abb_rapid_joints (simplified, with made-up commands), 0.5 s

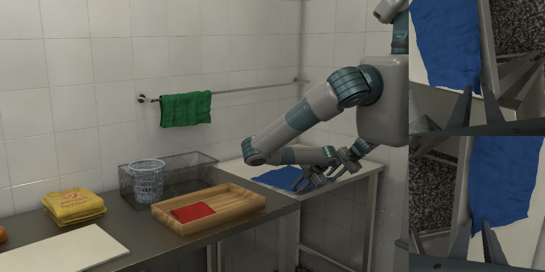R joints 49 51 -101 124 0 -70 4, 513 -236 25, 64 4 -76, 76 5 64, 22. L joints 52 18 -107 117 7 -98 20, 486 31 27, 64 4 -76, -76 -4 -65, 22. Torso joints 933. Base. Camera -764 1295 710, 83 -51 -24, -53 -85 -2
T_ROB_R: MoveAbsJ [48.8,51.4,-101.1,124.0,-0.5,-69.7,4.0], v10, fine, tool0;
T_ROB_R: g_MoveTo 21.8;
T_ROB_L: MoveAbsJ [52.2,18.4,-107.5,117.2,6.6,-98.5,20.0], v10, fine, tool0;
T_ROB_L: g_MoveTo 21.8;
Set_torso [932.7];
Set_base [0.0,0.0,0.0];

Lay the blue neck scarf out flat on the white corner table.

T_ROB_R: MoveAbsJ [48.7,52.9,-100.9,128.2,-0.4,-72.3,3.7], v40, fine, tool0;
T_ROB_R: g_MoveTo 33.8;
T_ROB_L: MoveAbsJ [52.0,18.3,-107.3,120.9,6.2,-102.2,20.3], v40, fine, tool0;
T_ROB_L: g_MoveTo 33.8;
Set_base [-0.1,0.0,0.0];
